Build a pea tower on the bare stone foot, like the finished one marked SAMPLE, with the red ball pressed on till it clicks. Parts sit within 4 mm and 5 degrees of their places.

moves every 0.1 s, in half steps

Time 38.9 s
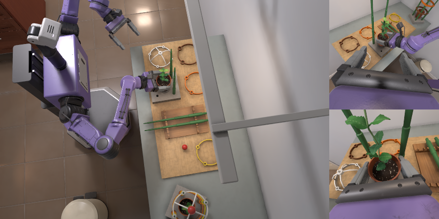C572 R497838398584547527530500405080e429802303 L455792429560559445433500426094e381785528

R500504500
hold
hold
R500504498
R500510498
R500516498
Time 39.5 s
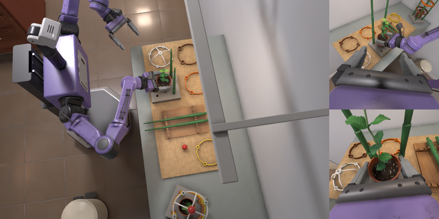C572 R497839398584547527530500405080e429802302 L455792429560559445433500426094e381785528

R500518498
R500514498
R500510500
hold
hold
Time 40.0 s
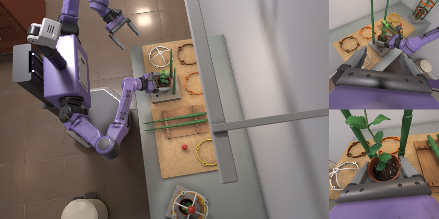C572 R497842398584547527530500405080e430803302 L455792429560559445433500426094e381785528

hold
R500502500500500500514
hold
hold
hold
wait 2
